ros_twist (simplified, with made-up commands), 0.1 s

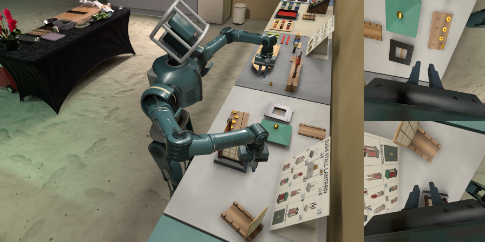R 475 -255 250, 0 1 -100, -92 -39 0, 26. L 397 387 326, -1 -1 -100, -100 1 1, 21. Base. Camera 502 -935 1086, -33 67 -66, 91 41 -4

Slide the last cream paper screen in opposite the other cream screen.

right_twist: {linear: {x: 0.118, y: -0.206, z: -0.071}, angular: {x: -0.02, y: 0.00, z: -1.23}}
right_gripper: {position: 0.026}
left_twist: {linear: {x: 0.000, y: 0.000, z: 0.000}, angular: {x: 0.00, y: 0.00, z: 0.00}}
left_gripper: {position: 0.021}
cmd_vel: {linear: {x: 0.000, y: 0.000}, angular: {z: 0.00}}
